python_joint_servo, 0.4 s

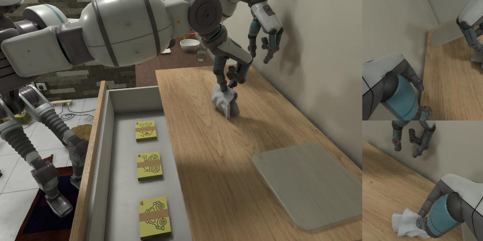R joints 140 -2 -89 49 97 -63 8, 915 267 1043, -5 2 -100, 71 71 -2, 0, tips 22 49 152, 25 68 154, 9 56 79. L joints 120 44 -40 59 69 -89 -15, 938 481 1079, 1 0 -100, -93 36 0, 22, tips 21 -28 153, 22 -88 155, 9 -54 93. Torso joints 270. Camera 1126 -306 1377, -44 65 -62, 83 56 1
right.servo_j([2.445, -0.039, -1.545, 0.857, 1.700, -1.108, 0.147])
right.gripper.move(0.000)
right.move_thumb(0.022, 0.049, 0.152)
right.move_index(0.025, 0.068, 0.154)
right.move_middle(0.009, 0.056, 0.079)
left.servo_j([2.099, 0.767, -0.692, 1.030, 1.196, -1.555, -0.262])
left.gripper.move(0.022)
left.move_thumb(0.021, -0.028, 0.153)
left.move_index(0.022, -0.088, 0.155)
left.move_middle(0.009, -0.054, 0.093)
torso.move(0.270)

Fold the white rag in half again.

right.servo_j([2.433, 0.134, -1.596, 1.193, 1.542, -0.934, 0.400])
right.move_thumb(0.026, 0.081, 0.137)
right.move_index(0.031, 0.035, 0.137)
left.servo_j([2.098, 0.768, -0.691, 1.029, 1.197, -1.554, -0.263])
